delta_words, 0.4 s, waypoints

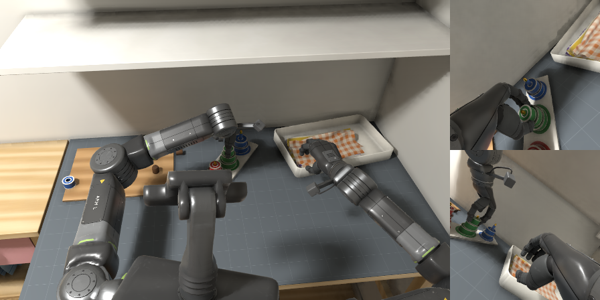R 246 748 792, -19 79 58, -24 -61 75, 30, tips 15 24 124, 21 69 125, 4 69 125, -13 70 122, -28 72 109. L 17 785 878, 0 100 0, -7 0 -100, 28, tips 14 -24 125, 24 -66 126, 7 -68 126, -10 -43 56, -22 -41 51. Base. Camera 855, 0 67 74, 100 -1 0

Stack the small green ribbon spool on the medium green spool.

R right 0 tipaway 0 close 1t500500500i500501500m500500500r500500500l500500500 L down 1 tipaway 0 open 2t500502500i500498500m500498500r500500500l501500501 B500500500
